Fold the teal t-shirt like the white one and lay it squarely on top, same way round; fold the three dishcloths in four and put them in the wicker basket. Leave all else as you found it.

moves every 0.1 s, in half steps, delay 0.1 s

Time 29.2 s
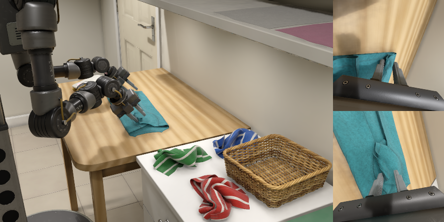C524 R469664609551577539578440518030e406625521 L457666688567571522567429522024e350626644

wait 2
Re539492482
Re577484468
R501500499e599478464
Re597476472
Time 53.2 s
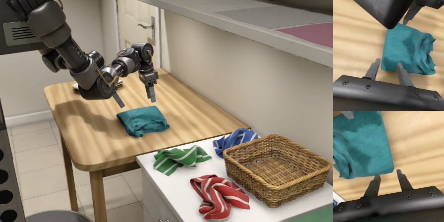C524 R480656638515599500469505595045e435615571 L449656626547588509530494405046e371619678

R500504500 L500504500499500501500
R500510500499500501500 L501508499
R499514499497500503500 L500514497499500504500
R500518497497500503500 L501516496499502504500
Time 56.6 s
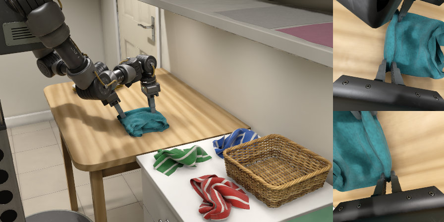C524 R481669635511599496469507595013e432615573 L450669622541591506530493405014e368622668

hold
R503504494500500500493 L501504499501500501493
R503504491500500500493 L503504494501500501493
R503506491 L503504494500500500495
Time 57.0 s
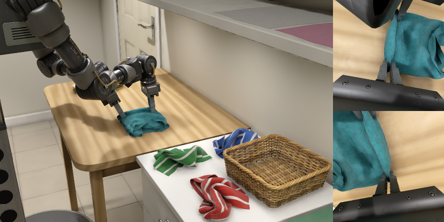C524 R481669634511599496469507595008e433615573 L450669622541591506530493405010e368622668

L503504497500500500495
hold
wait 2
R503500497 L500500500
R503488497e499484499 L500488500e502482504
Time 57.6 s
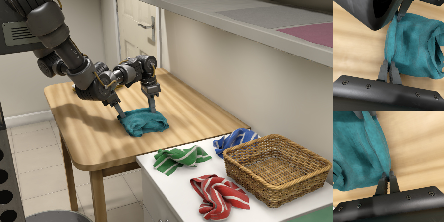C524 R481669634511599496469507595008e432616572 L450669622541591506531493405008e369622668

R503470497e499466499 L501470499e503464503
R501452499e499454499 L501452499e501452501
R499442499e501452499 L499442499e499454499
R497448500e500454500 L497446500e500454500
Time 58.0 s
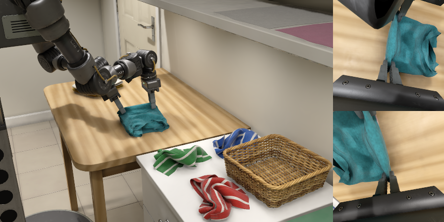C524 R481662633510599496469507595008e433610572 L450662622540591506530493405008e369616669

R500454500e499454501 L500454500e500454500
R501462501e497454500 L500462500e500454500
R501472501e496460502 L500472500e499460499
hold
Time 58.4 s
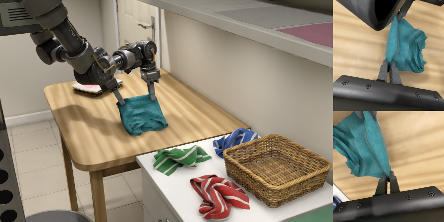C524 R481653634511599496469507595008e433601572 L450653622540591507530493405008e369607669

hold
hold
hold
hold
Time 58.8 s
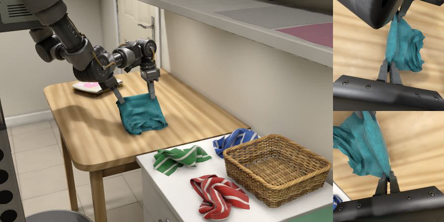C524 R481653634510599496469507595008e432598572 L450652622541591507531493405008e369604669

hold
hold
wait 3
R500490497503500497500 L501490496501500499500
R500476494504500496500 L503478491501500496500
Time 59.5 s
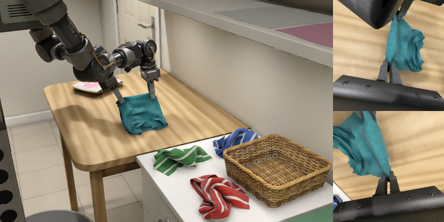C524 R481653634510599496469507595008e432598572 L450652622540591507531493405008e369604669

R500462492507500493500 L504464490503500494500
R501452490508500491500 L504456490501500493500
R504448490510498490500 L504450490503500491500
R505444491512498490500 L503444491503502491500
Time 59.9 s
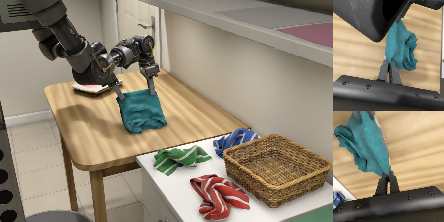C524 R481646632515599500469505595008e433600567 L451646620544590508530493405008e372603671

R504442490512500490500 L501442496504502493500
R504440493512502490500 L501442499505504491500
R505436494515508490500 L502438504510508493500
R508434497519514491500 L502434513513512495500
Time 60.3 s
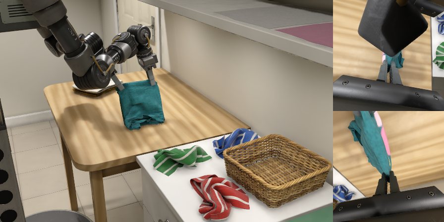C524 R482634630522597508469499595008e434601561 L451634619549587509529494404008e379599675

R510436498521516492500 L504436520515514498500
R508444500520516494500 L504442525517514497500
R507458501518518495500 L504456525517516497500
R504472501518520498500 L504470525515518498500
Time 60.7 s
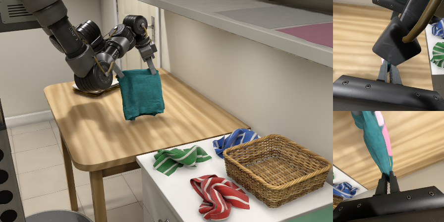C524 R484622630529594518478488597008e436601557 L452622622553584513520503402008e383596679

R501482501518520501500 L504482525516520501500
R499486501517522505500 L504486528516520501500
R497488503517522505500 L504488528514520502500
R499490501517522505500 L505490527514522502500
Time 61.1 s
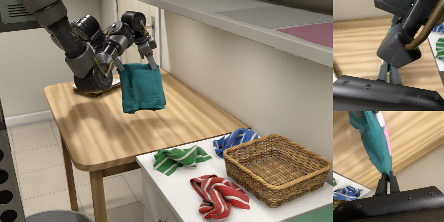C524 R484617630531592525492476597008e436602556 L453617627555582515507513401008e383595682

R497490503517520505500 L505490527516522504500
R497490503517520505500 L504490528517520502500
R496490504517522505500 L504490528516520501500
R499490504517522505500 L505490530516522501500
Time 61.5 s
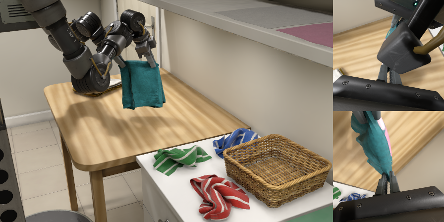C524 R484615631532590531508465593008e434602556 L454615633556582515492524403008e380596684

R497490506516522507500 L505492530516522501500
R497492506516522507500 L505492530517520502500
R495494506516522507500 L507492531517520502500
R495494506517520505500 L507494531516522501500
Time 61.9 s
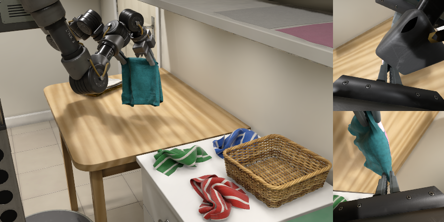C524 R483613632533587536524455586008e432603556 L455613639557580516478534408008e377597686

R493492507519520506500 L507494534516522501500
R495492509517522508500 L506494535516522501500
R493494510516522507500 L507492534516520501500
R493496510516522507500 L507494534516520501500
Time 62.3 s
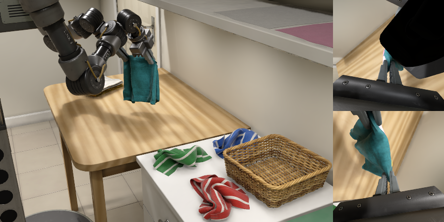C524 R482612633535584541538447576008e429604556 L456612645559579516465543417008e372598687

R493496510516522507500 L508496535517522502500
R492494512517522508500 L508496535517522502500
R489494512519522506500 L507496537517520502500
R488496513517522505500 L507494537516520501500
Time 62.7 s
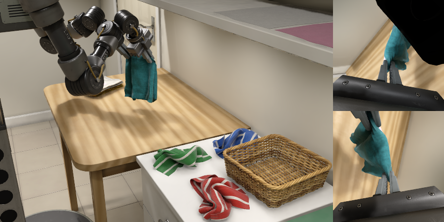C524 R481611635538581545551442563008e428604555 L458611652560578516452551428008e368600687

R491498513516522507500 L508496538514522502500
R491498513516520507500 L508496538514522502500
R489498515516520507500 L510498539516522501500
R488496516516522507500 L509496541518520501500
